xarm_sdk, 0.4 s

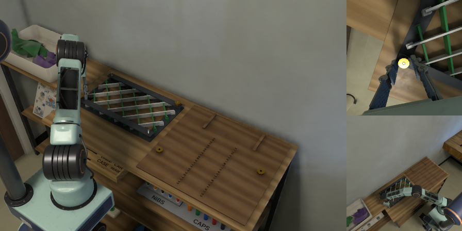R 485 442 55, -1 1 -100, 64 -77 -2, 38. Base. Camera -387 -668 1147, 61 41 -67, 55 -83 0
arm.set_servo_cartesian([485.0, 442.2, 54.5, -179.1, 0.2, 39.5])
arm.set_gripper_position(236)
base.move(0.0, 0.0, 0.0)

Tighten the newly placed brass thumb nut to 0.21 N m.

arm.set_servo_cartesian([484.8, 442.7, 54.9, -179.6, 0.8, -10.7])
arm.set_gripper_position(0)
base.move(0.0, 0.1, 0.0)
